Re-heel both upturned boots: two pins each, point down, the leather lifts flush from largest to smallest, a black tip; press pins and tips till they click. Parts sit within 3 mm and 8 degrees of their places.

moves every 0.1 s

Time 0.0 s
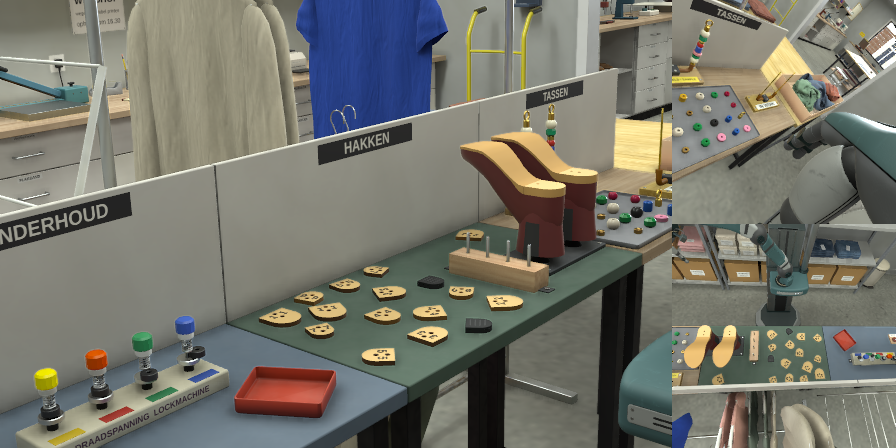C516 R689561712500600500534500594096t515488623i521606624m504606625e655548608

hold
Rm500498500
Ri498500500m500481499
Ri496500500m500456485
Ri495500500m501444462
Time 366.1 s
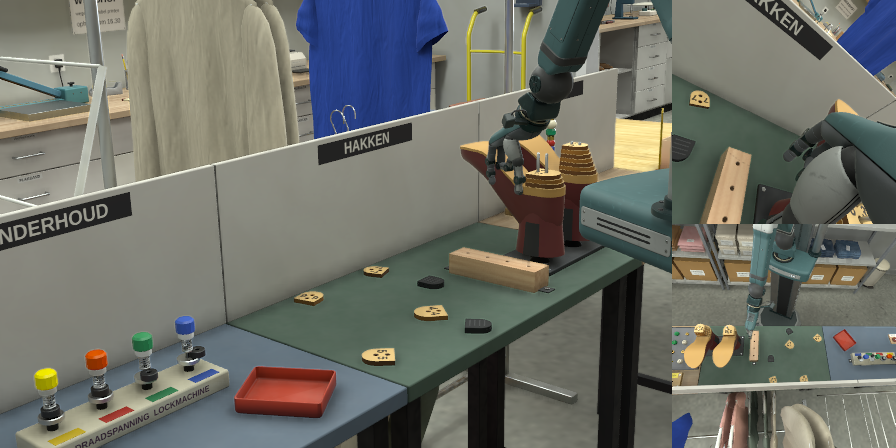C516 R577612685500600501454500589051t515501624i515592625m506543574e616486617

R473522474507475490500
R474523473508475491500
R474523473509475491500
R474522472510475492500
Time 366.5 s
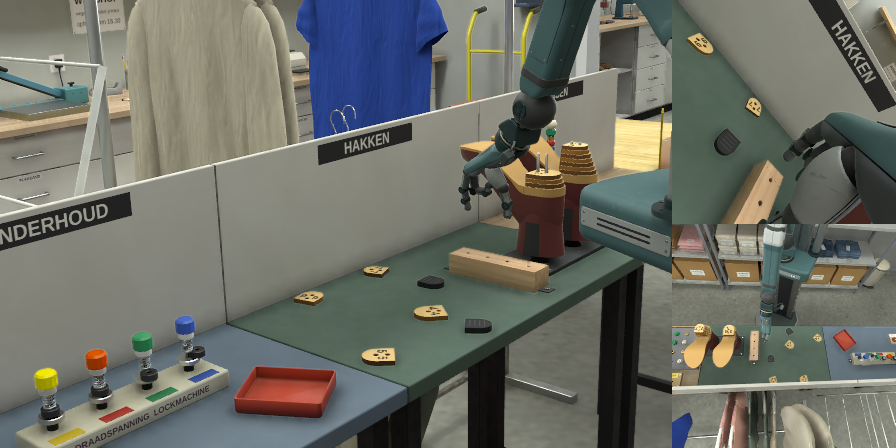C516 R566621675513598515424500565051t515501624i515592625m506543574e607490618

R474522472511475492500
R475523472512475493500
R475525471514475495500
R474526469514476496500
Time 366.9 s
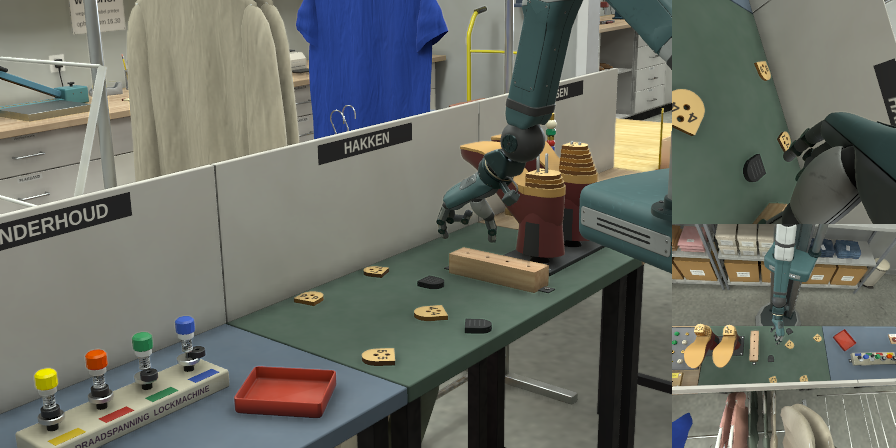C516 R556631664513591538405500532051t515501624i515592625m506543574e596497619

R472527467515476497500
R471529466516477499500
R471531465515478500500
R474533469514481501500
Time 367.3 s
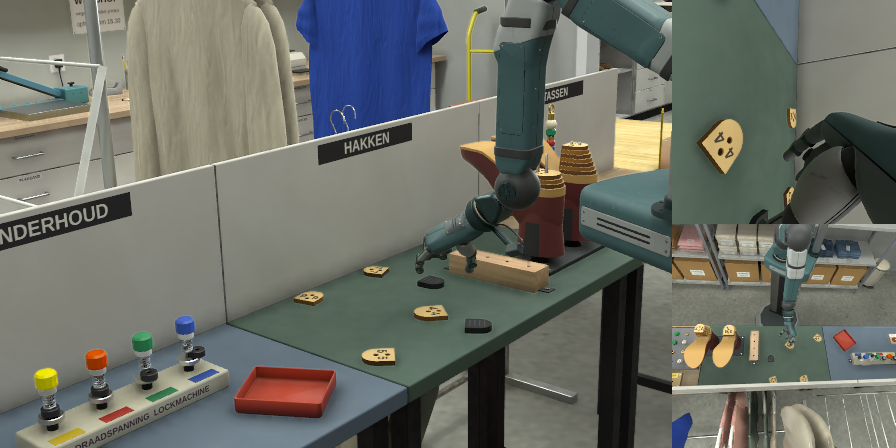C516 R543643651498580561400500497051t515501624i515592625m506543574e580511618

R479532475512485501500
R488526485507491501500
R495519493
R498510498
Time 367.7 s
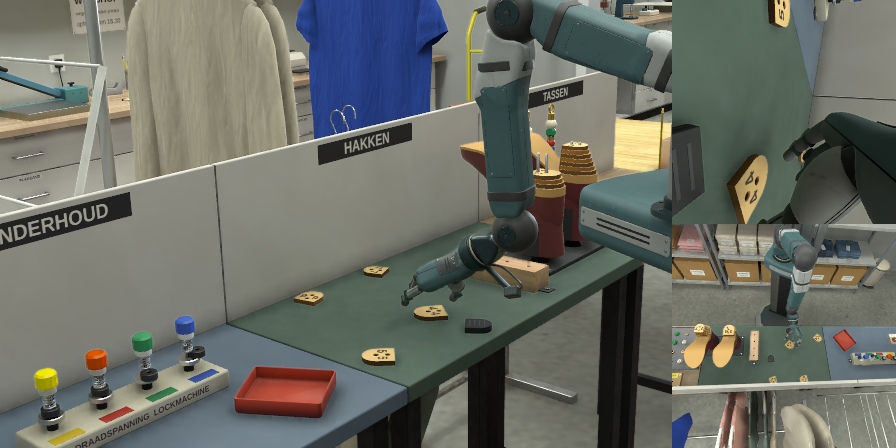C516 R537654645488572569402500483051t515501624i515592625m506543574e571525617

hold
R500500499
hold
Rt500505500i500494500
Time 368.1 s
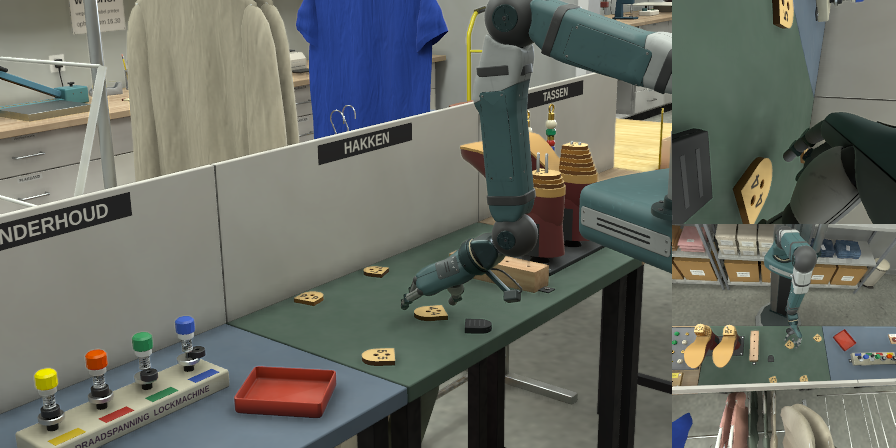C516 R537655644488572568402500483051t515501624i515592625m506543574e570526617

R501504500
R502508500t500505500i500494500
R501509500t500505500i500494500
R501508500t500504500i500494500
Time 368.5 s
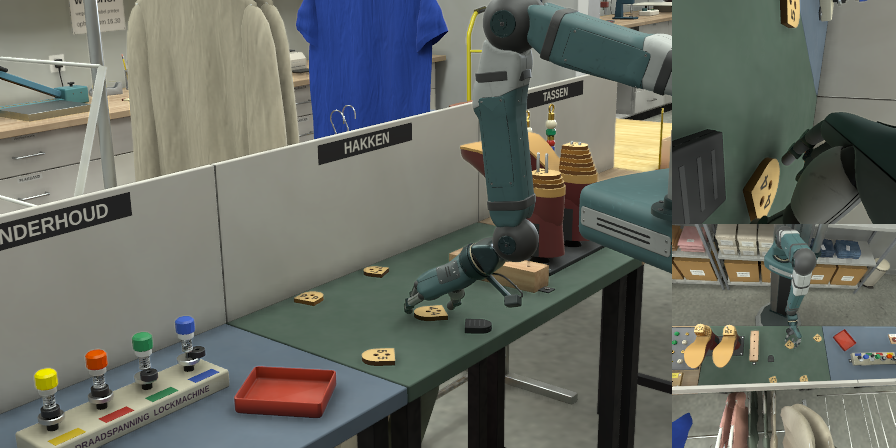C516 R537658645488572568401500483042t515507624i515584625m506543574e570529618

Rt500504500i500495500
Rt500504500i500495500
Rt500504500i500495500
R500500500t500502500i500497500m500500499
Rt501503500i501497500m500500497
Rt501504500i501496500
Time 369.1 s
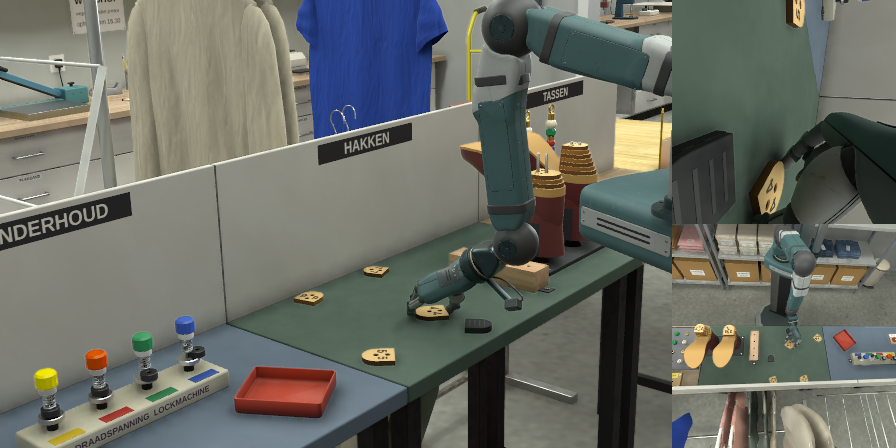C516 R537659644488572568401500483037t515510624i515579625m506544573e569530618

Rm500500497
Rm500500497
R500499501497502500500
R499498502492505499500
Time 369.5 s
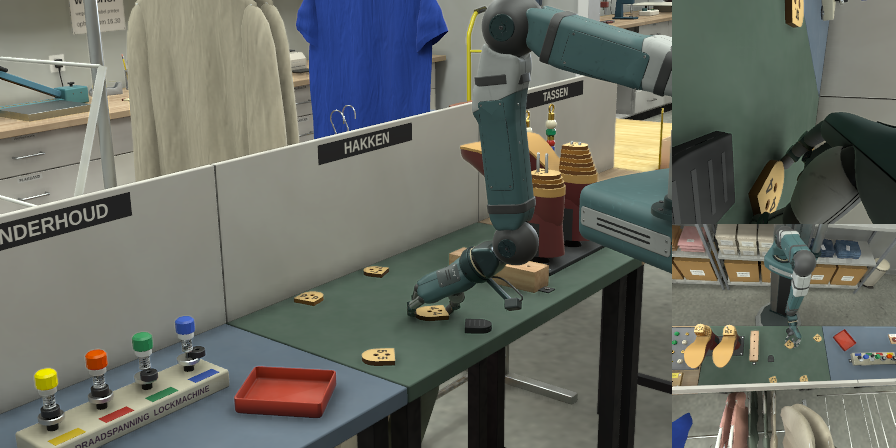C516 R537659645489573567401500484036t515510624i515579625m506544570e569529618

R499498502487509498500
R498498503482513498500
R498497504479517500500
R499497504479520501500
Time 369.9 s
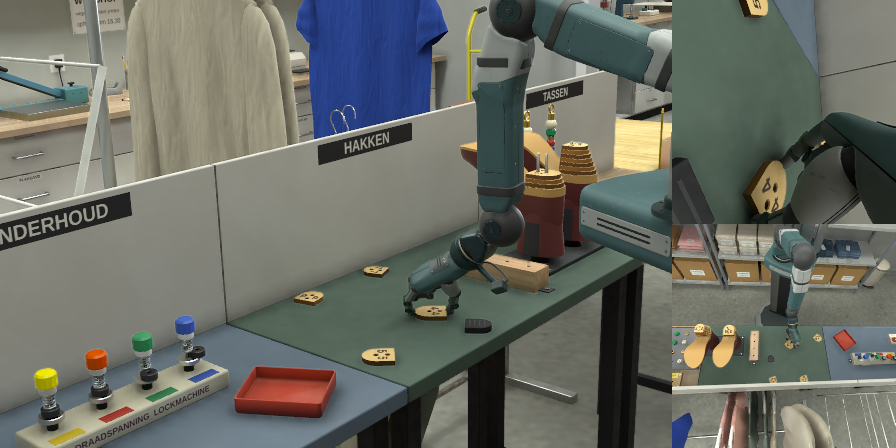C516 R537659645501588548400499503036t515510624i515579625m506544569e573523618

R499498503479521502500
R499498503480522504500
R500499503482523505500
R500499504483524507500
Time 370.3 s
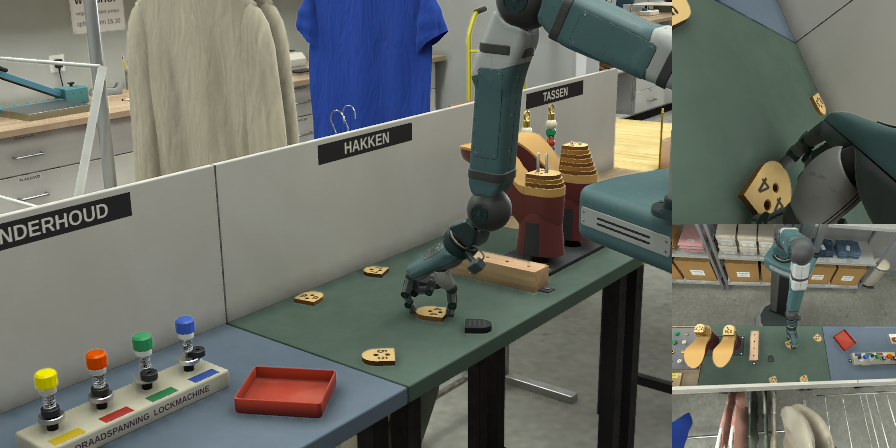C516 R537658645507598519407500536036t515510624i515579625m506544569e575519619

R501500504484525508500
R502500503485525509500
R502500503487524511500
R503500502488524512500
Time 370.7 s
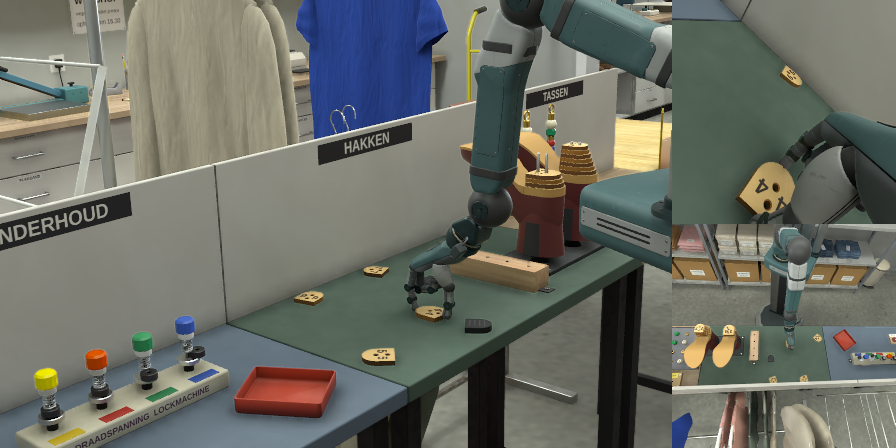C516 R537658646495600496426499567036t515510624i515579625m506544569e577519621

R504501502488524513500
R503501502489524515500
R503501501490523516500
R504501500491521517500
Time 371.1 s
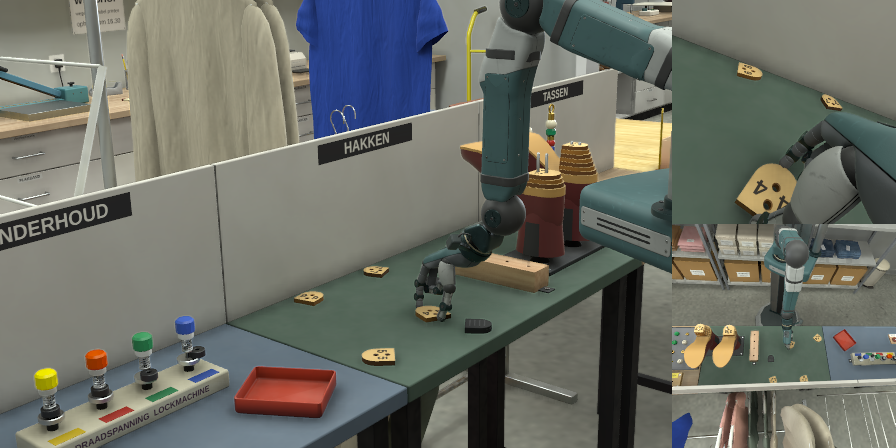C516 R538658646470594485454500589036t515510624i515579625m506544569e577522624

R505502500492520519500
R505503500493519521500
R504503499495515520500
R503502499497511517500
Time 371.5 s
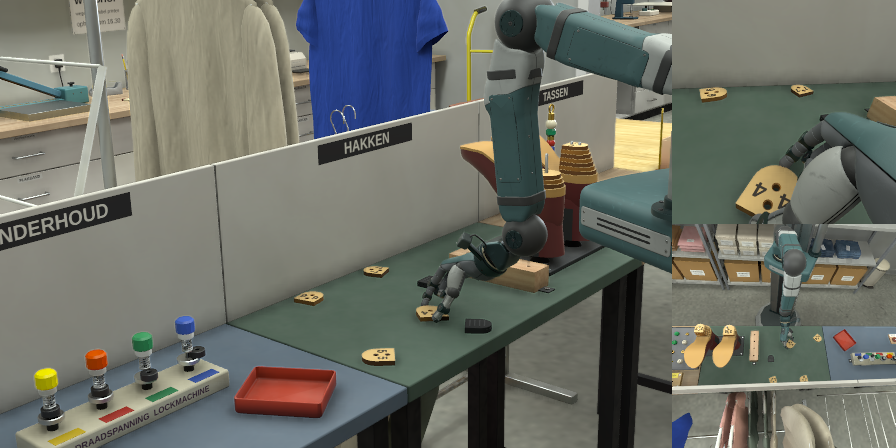C516 R538659646441580488480500598036t515510624i515579625m506544569e575530626

R502502500498507512500
R501501500499504507500
hold
hold
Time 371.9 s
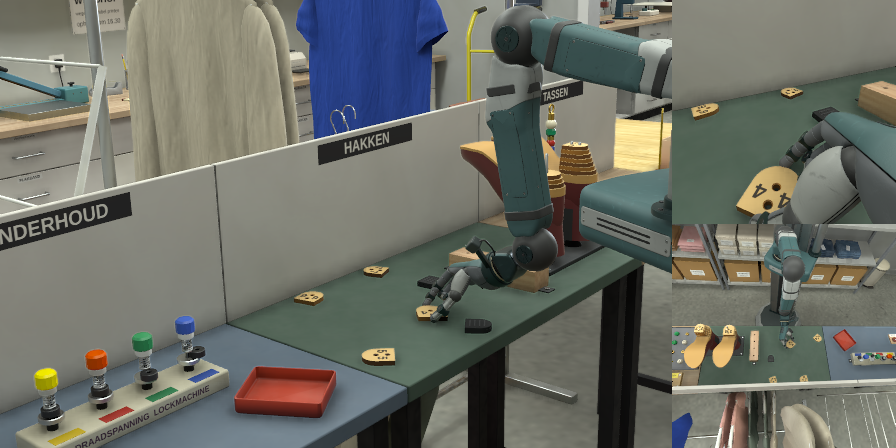C516 R538659646431572491488500599036t515510624i515579625m506544569e574535628

Rt500503500i500497500m500500499
R500498500t500501500i500499500
R500493500500499497500t500499500i500501500m500500501
R499488500501497494500t500497500i500503500m500500501
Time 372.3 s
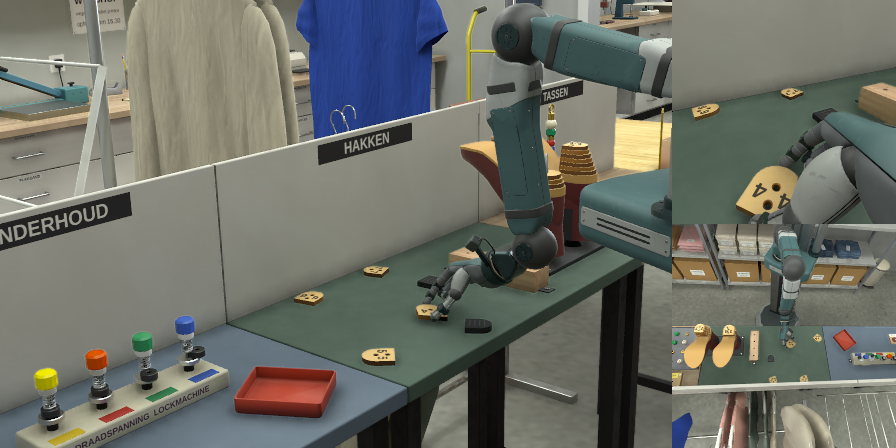C516 R538657646432573491487500599037t515509624i515580625m506544569e575533627

R498490500503492488500t500495500i500505500
R497495500504487482500t500492500i500510500m500500502
R496498500505484479500t500496500i500508500m500500503
R496498500507481480500m500500504
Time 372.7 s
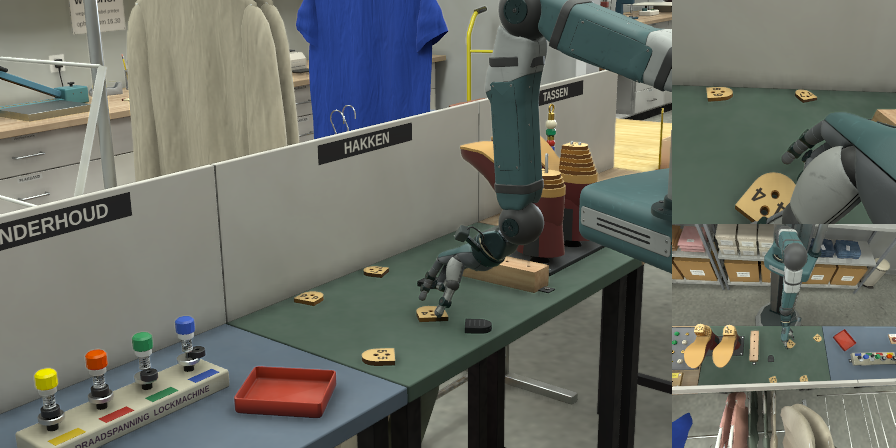C516 R538655646453587486470500595048t515503625i515589626m506543571e577523624

R496498500508479481500t500501500i500501500
R497498499509479482500
R497499499510478484500m500500501
R497499498511477486500
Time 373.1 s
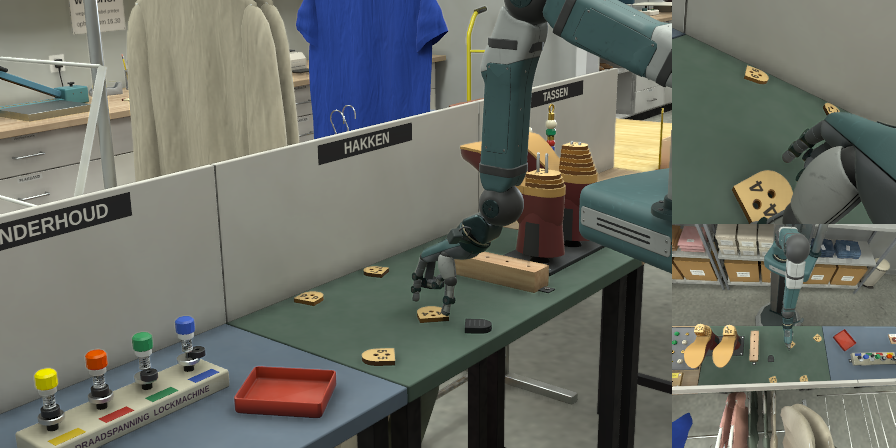C516 R538655646483598488441500581048t515504624i515590626m506543574e578517622

R497499498512476487500
R497499497512476488500
R498500496513476490500
R499500497515476491500
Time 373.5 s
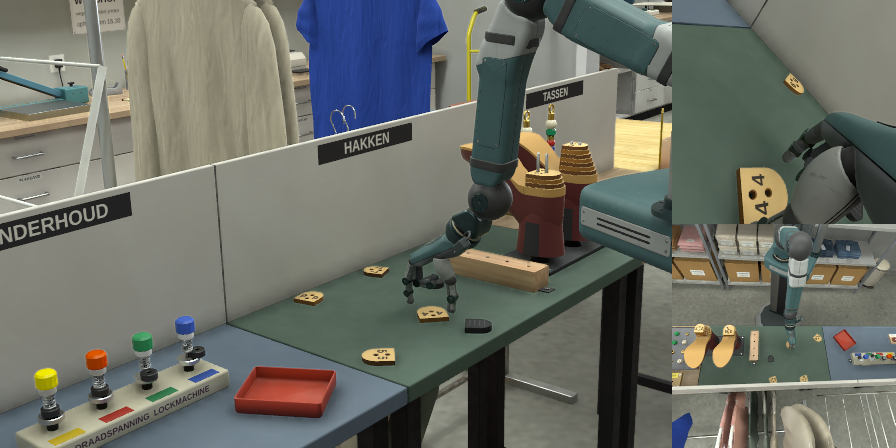C516 R537655645502600504416499555048t515504624i515590626m506543574e577516619

R499501497516476492500
R499501496516476493500
R500501495518477495500
R500501496519478497500
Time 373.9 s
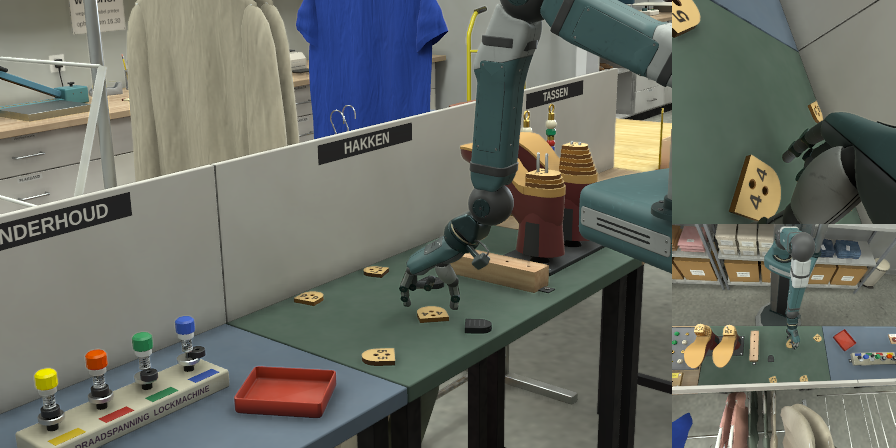C516 R537655645507596527403500526048t515504624i515590626m506543574e576517617

R501501497520479498500
R501502496520481499500
R501502497519484500500
R502501498517487501500
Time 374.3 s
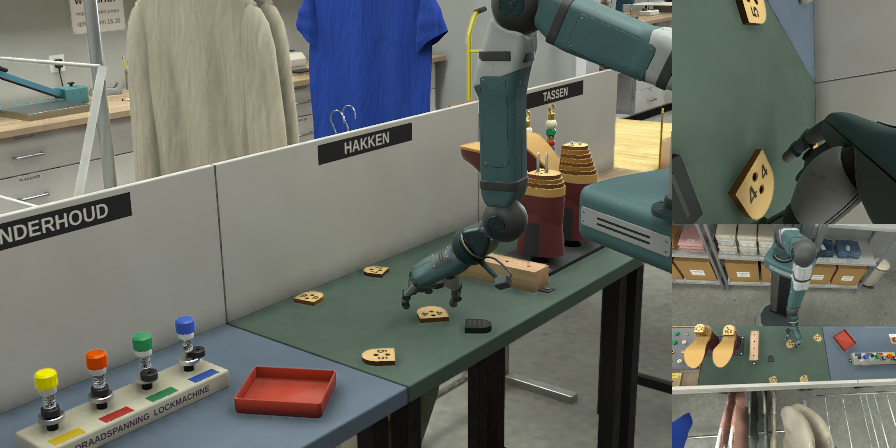C516 R537655644496582557400500493048t515504624i515590626m506543574e572522617

R501501499511492501500
R500501499506496501500
hold
hold
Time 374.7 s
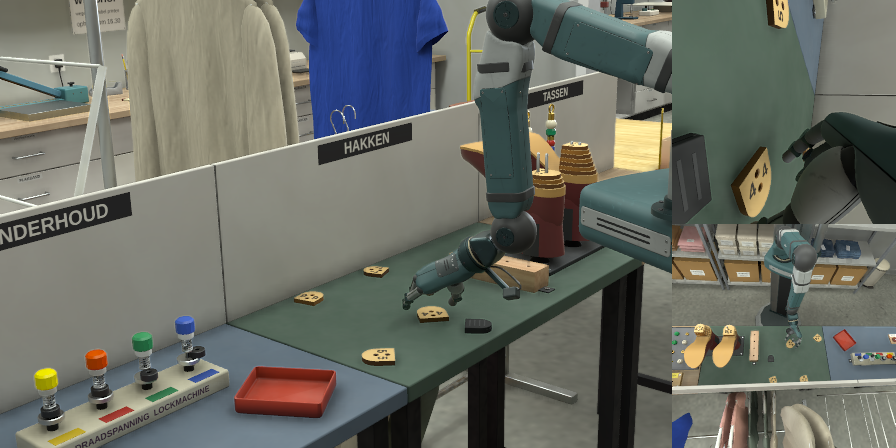C516 R537655644490574566401500485048t515504624i515590626m506543574e571525617

R501500500500500500500
hold
Rt500504500i500496500
R502504499
R504508497t500504500i500496500
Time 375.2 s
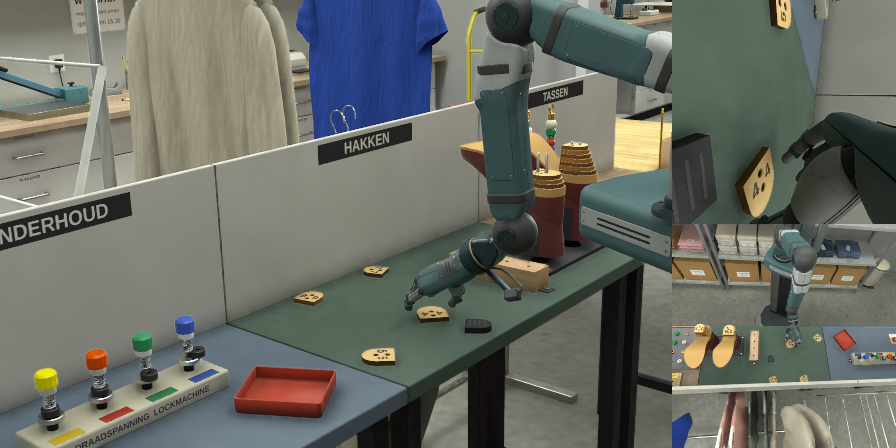C516 R538656644490574566401500485043t515507624i515586626m506543574e571526617

R503510498t500504500i500496500
R501508499t500504500i500496500
R500505500i500496500
Rt500504500i500495500
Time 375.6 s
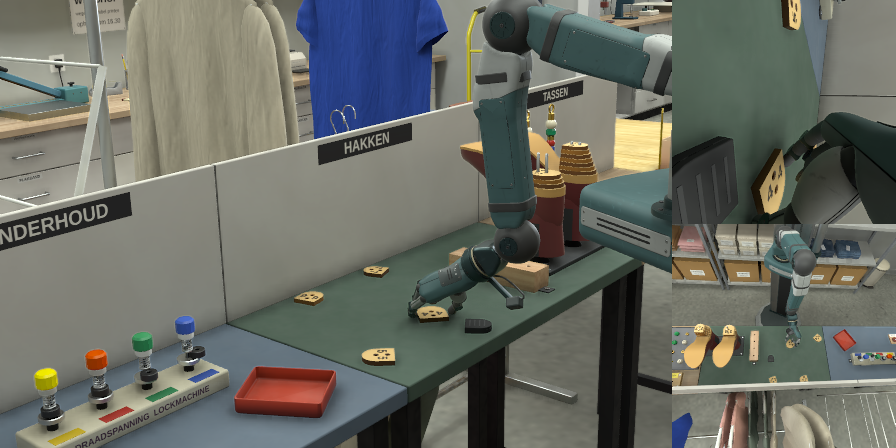C516 R538659643490574566401500485038t514510624i515582626m506543574e569529618

R500500500
Rt501504500i500495500
Rt501503500i500495500
Rt501499500i500499500
Rt501503500i501497500m500500499
Rm500500497
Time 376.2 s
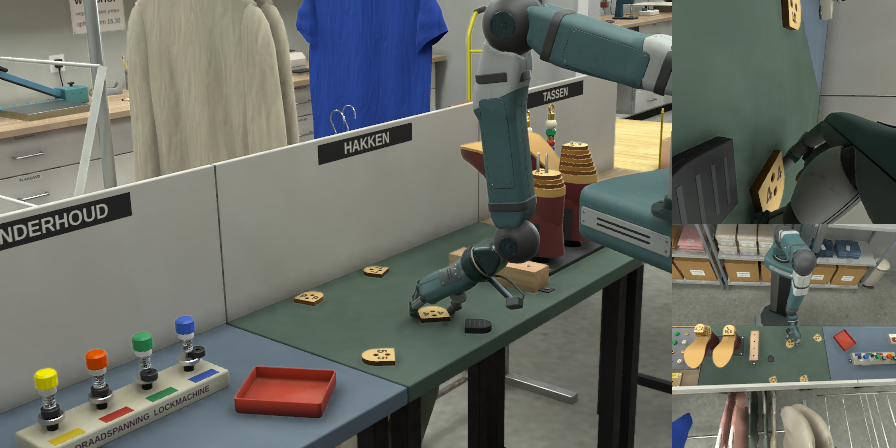C516 R538659643490574566401500485034t515512624i515578626m506543574e570529618

R500499501497502499500t501505500i501496500
R499499501493505499500m500500497
R498498503487509499500i500495499m500500497
R498498504483513499500
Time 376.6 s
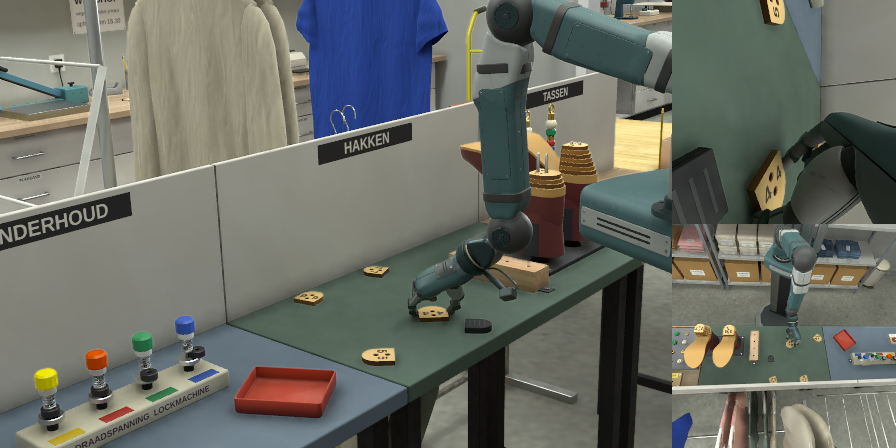C516 R538659644497583556400500495033t515513625i515578626m506544570e571526618

R498498505480517500500
R498498505479520501500
R498498505480521503500
R498499505482522504500
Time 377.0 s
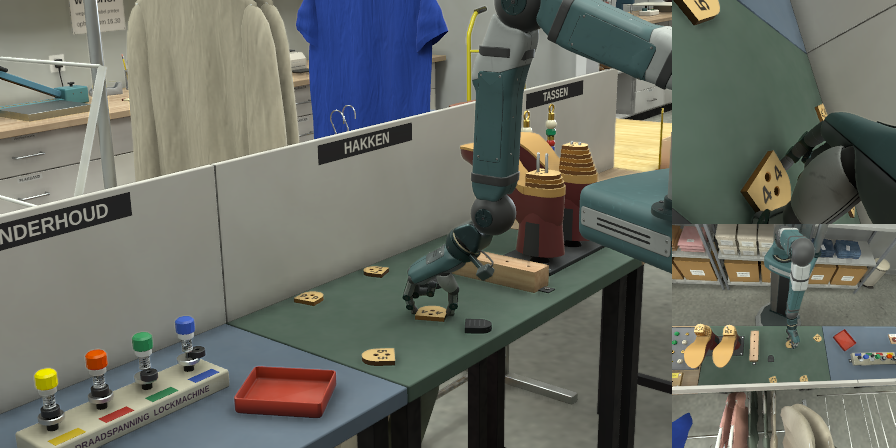C516 R538659645507596528403499525033t515513625i515578625m506544569e574520618

R499499504483523505500
R500499504483524507500
R501500504485524508500
R501500504486524509500
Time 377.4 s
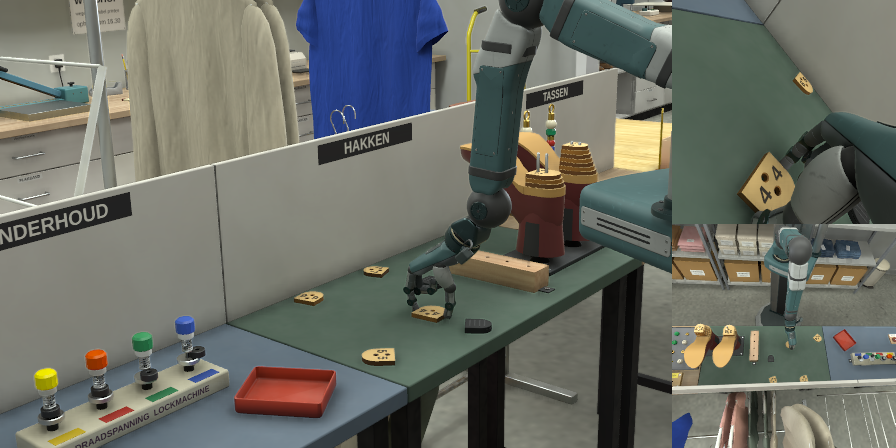C516 R538659646502600502418500557033t515513625i515578625m506544569e576519620

R502500503487524511500
R503500503488524512500
R503501502488524513500
R503501502489523515500
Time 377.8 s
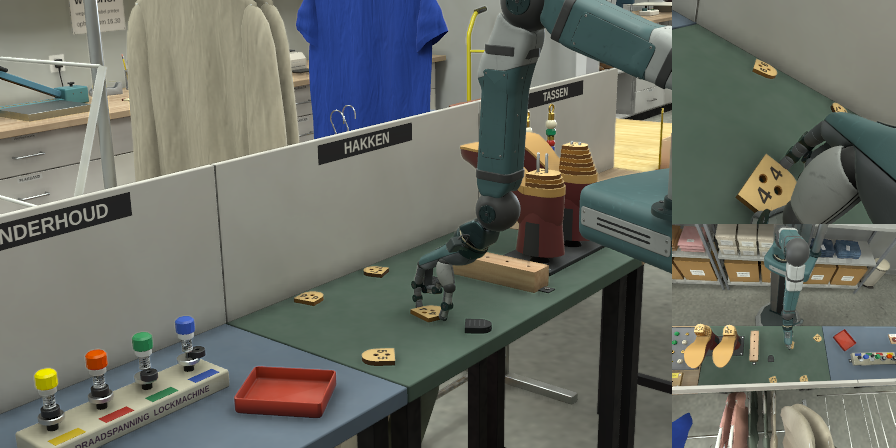C516 R538658646481597487444500583033t515513625i515578625m506544569e577520622

R503501501491522516500
R504501501491521518500
R504502500492520519500
R504503499493518521500
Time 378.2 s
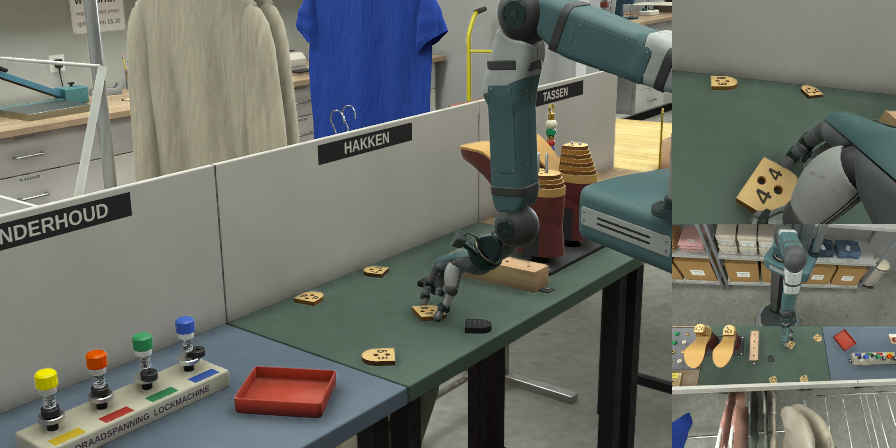C516 R538658646451586486472500596033t515513625i515578625m506544569e576525625

R504503499495517522500
R504504499496515523500
R503504499497512521500
R503503499498509518500t499505499m500500499
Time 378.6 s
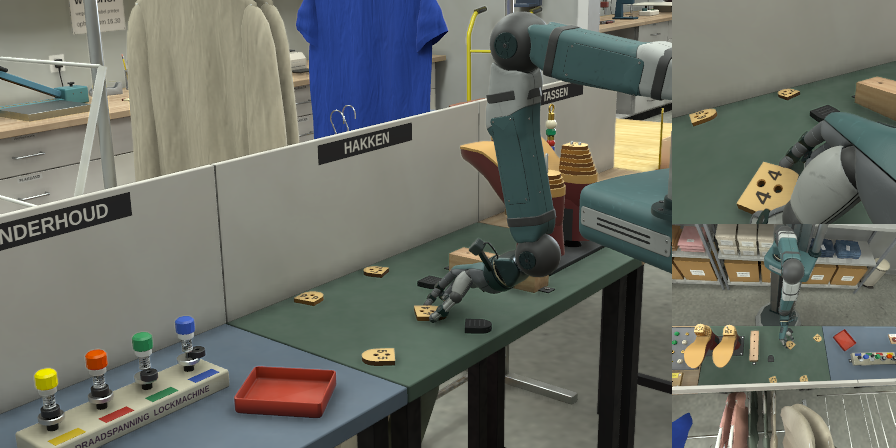C516 R539659646425566494492500600033t515513625i515578625m506544569e574538628

R502502500499505513500
R501502500500503508500
hold
hold
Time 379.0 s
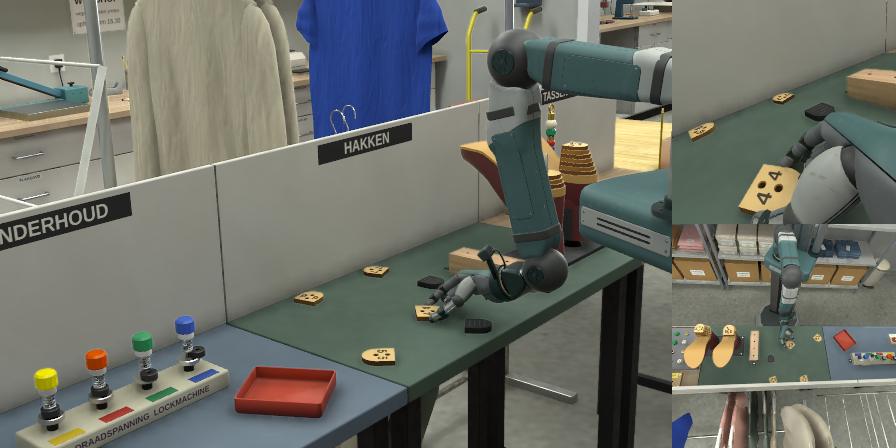C516 R539659646418558497496500600033t515513624i515578625m506544568e573544629

hold
Rt500502500i500498500
R499499500500500501500t500499500i500499500
R497500500500501505500t500498500i500502500
R496502500500502509500t500496500i500504500
R497502500500502507500t500496500i500505500
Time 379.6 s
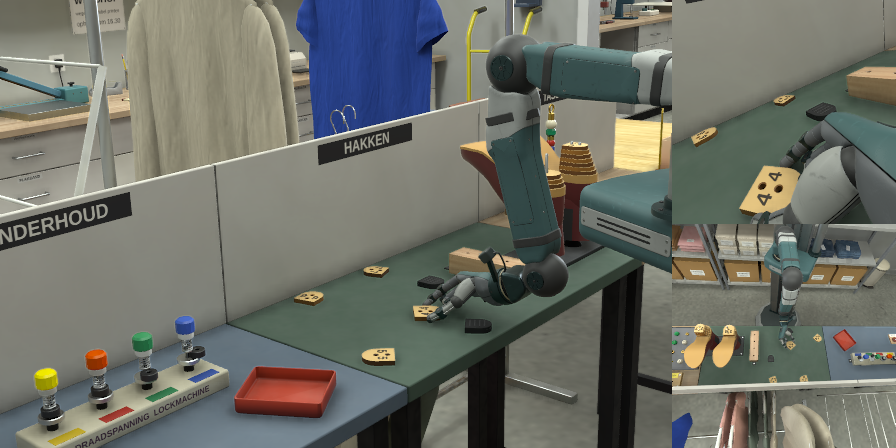C516 R538659646415552498498500600036t515511624i515580625m506544568e572548629

Rt500497500i500505500m500500501
Rm500500502
Rm500500504
Rt500506500i500495500m500500505
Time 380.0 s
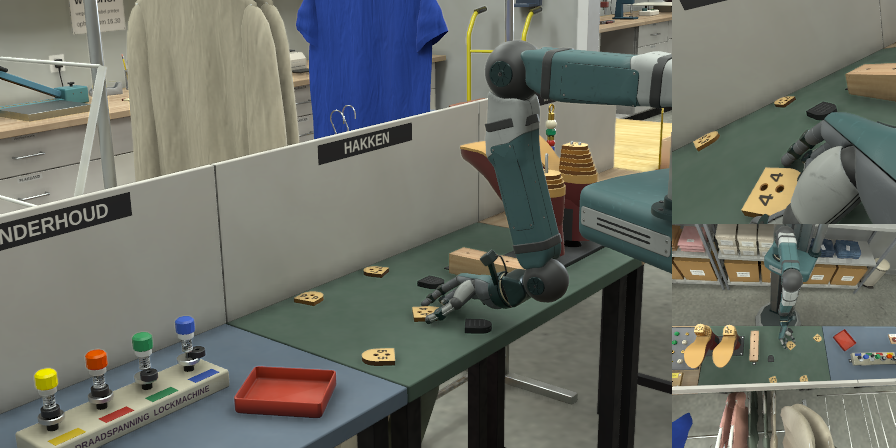C516 R537659646413550498498500600041t515508624i515584625m506543570e572549629

R498500500500500500500m500500504
R497501500500499500500i500495500
R498501499t500504500i500495500
R499501499t500499500i500499500
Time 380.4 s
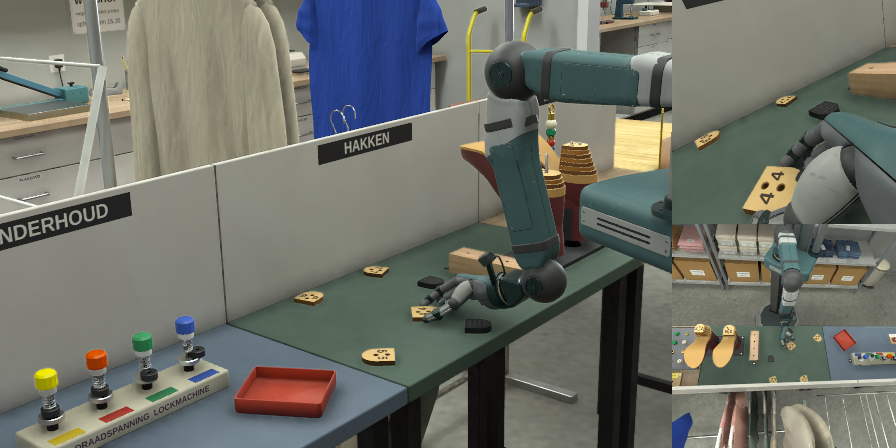C516 R536659646413550498498500600033t515513624i515580625m506543574e572549628

Rt500503500i501496500m500500499
Rm500500497
Rt499505500i500495500
Rt499505500m500500497
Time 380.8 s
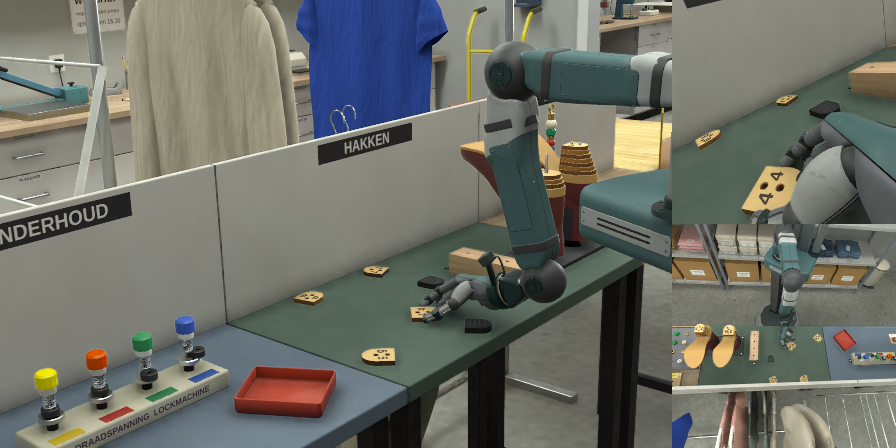C516 R536660646413550498497500600033t516513624i516578625m506543572e572549628

Rm500500497
Rm500500497
hold
hold
R500500501
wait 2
